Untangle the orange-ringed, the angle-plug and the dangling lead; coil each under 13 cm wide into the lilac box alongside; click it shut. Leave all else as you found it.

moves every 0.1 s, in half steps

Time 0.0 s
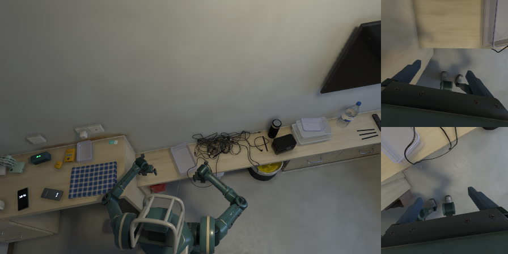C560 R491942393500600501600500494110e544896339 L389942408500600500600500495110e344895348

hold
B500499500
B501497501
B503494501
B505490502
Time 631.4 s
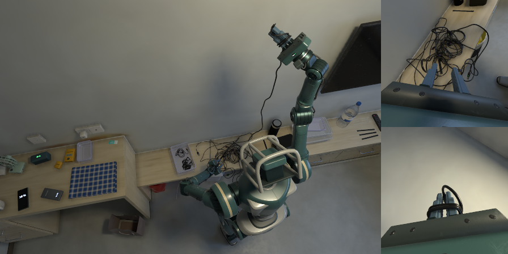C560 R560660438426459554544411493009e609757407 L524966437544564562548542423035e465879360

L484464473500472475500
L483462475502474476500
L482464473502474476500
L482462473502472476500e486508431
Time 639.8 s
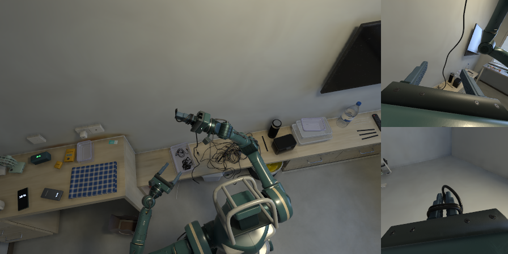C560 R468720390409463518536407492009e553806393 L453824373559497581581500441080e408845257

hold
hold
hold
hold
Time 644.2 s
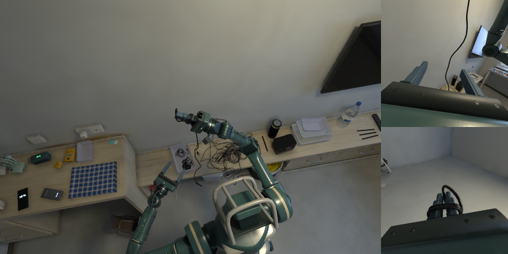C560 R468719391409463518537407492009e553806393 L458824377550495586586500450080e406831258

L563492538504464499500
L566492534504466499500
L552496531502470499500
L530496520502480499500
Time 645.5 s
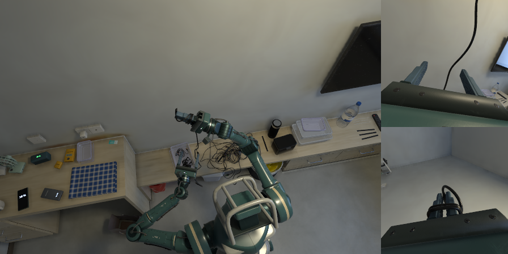C560 R468719391409463518536407493009e553806393 L476822396520488597598500480080e406843297

L532494582507482498500
R500504498500498502500 L528494579508480500460
R511524505496488509500 L516496563509478504500
R522546510492478517500 L500494543510476509500e534510554
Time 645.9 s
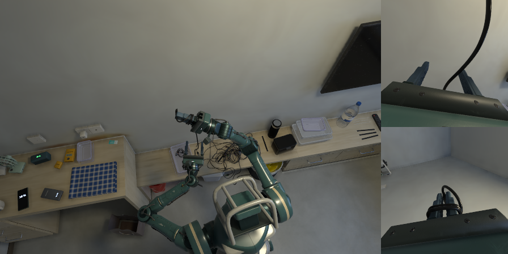C560 R469721391409461515539408495009e553809394 L481821412506483598600502494069e417850319

R528556511491474520500 L480492522513474513500
R527558509491472520500 L468490507514472518466
R527556507493470521500 L460492494513472522500
R529556509493470521500 L460490488513474524500
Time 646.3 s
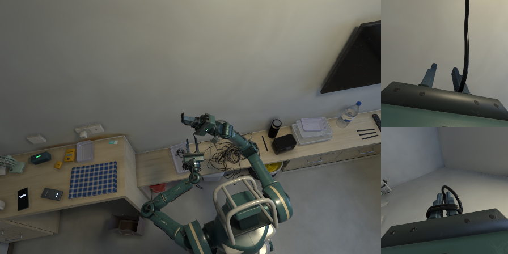C560 R474733393415448501552415509009e557828398 L476819414490473596598513514033e420851322

R528558511493470521500 L458492486506478526500
R528558511491472520500e525578498 L457494483502480527500e479480476
R529556509491472520500e504582484 L457494481499482529500
R529558507491472520500 L458494479497484530500
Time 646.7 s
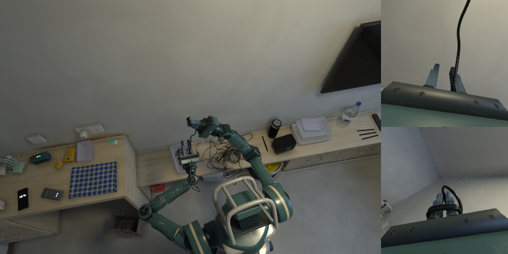C560 R480744395423437489559423524009e561845398 L468817411482468593592529528026e416848318

R527560507495482513500 L458494479495484530500
R526562504499492506500 L459494482497484528500
R526562502501498502500 L474496488498490518500
R524562502
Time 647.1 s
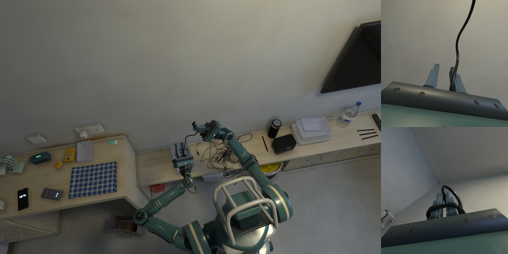C560 R486758397430431483562429533009e560862391 L459816407478466592580548537026e412845312

R524564504
R522560503e521552474
R514538501
hold
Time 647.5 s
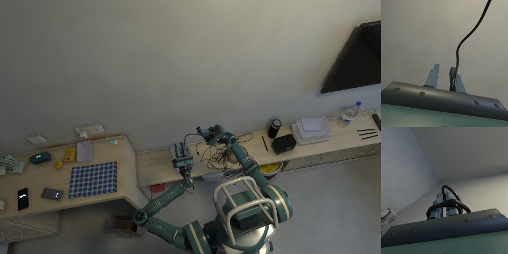C560 R491770397430430483563429533009e563872386 L459816407478466592579548536026e412845312

R500500500
hold
hold
hold
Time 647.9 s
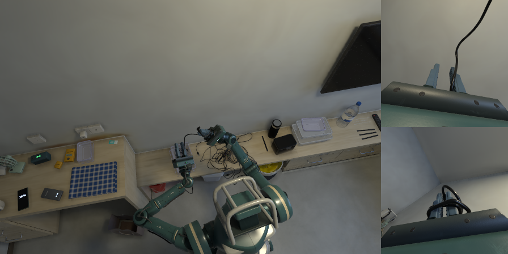C560 R491770397430431483563429533009e563872386 L459816407478466592580548537026e412845312

hold
hold
hold
hold
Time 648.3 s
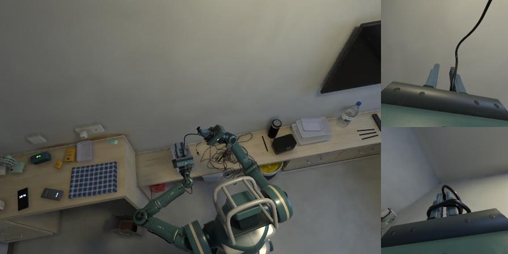C560 R491770397430431483563429533009e563872386 L459816407478466592580548537026e412845312

hold
hold
hold
hold
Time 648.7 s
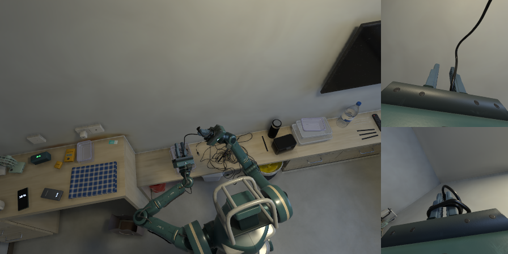C560 R491770397430431483563429533009e563872386 L459816407478466592580548537026e412845312

hold
hold
hold
R483512560491526494500 L495500497500488502500
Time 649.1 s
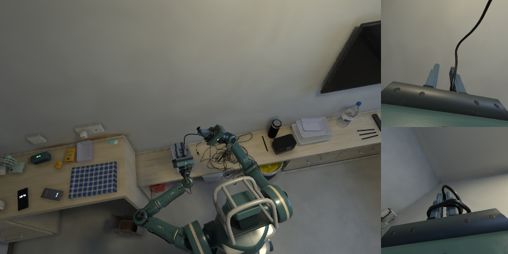C560 R491770397430431483563429533009e563872386 L459816407478466592580548537026e412845312

R469524618483552486500e570464544 L489500493499478506500
R474534625484552482500e584452551 L491500496498478508500
R486536593488540483500e551472527 L493498496498482508500
R486538569492532482500 L495498495498486508500
